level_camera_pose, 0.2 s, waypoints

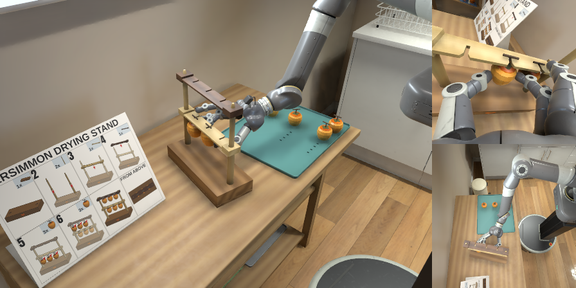R 1 668 984, -87 37 -31, -44 -31 84, 46, tips 0 -36 176, 30 94 176, 0 33 178, -30 98 175. Camera 1622, 0 58 81, 100 -1 0
R500667496413537469456469584046t500500500i500500500m500500500r500500500

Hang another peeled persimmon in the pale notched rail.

R499668495413537469456469584031t500508498m500488497
